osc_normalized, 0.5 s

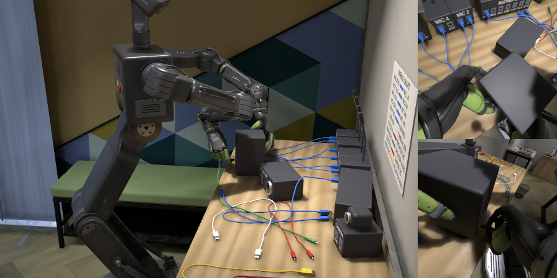R 351 -35 29, 39 -14 -91, -29 -96 2, 0, tips 14 40 104, 18 58 107, 6 45 63, -10 42 56, -22 42 51. L 453 -44 93, -60 -15 -79, -70 57 42, 68, tips 14 -9 124, 24 -93 124, 7 -91 125, -10 -40 64, -22 -39 58. Base. Camera -277 -1715 794, 29 89 -35, 95 -31 0

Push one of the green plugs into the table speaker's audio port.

[0.017, -0.005, 0.002, -0.003, 0.004, -0.011, 1.00, 0.000, 0.000, 0.000, 0.000, 0.000, 0.000, 0.000, 0.000, 0.000, 0.000, 0.000, 0.000, 0.000, 0.000, 0.000, 0.001, 0.002, -0.006, 0.000, 0.000, 0.000, -0.13, -0.005, 0.007, -0.001, 0.000, 0.000, 0.000, 0.000, 0.000, 0.000, 0.000, 0.000, 0.000, 0.000, 0.000, 0.000, 0.000, 0.000, 0.000]
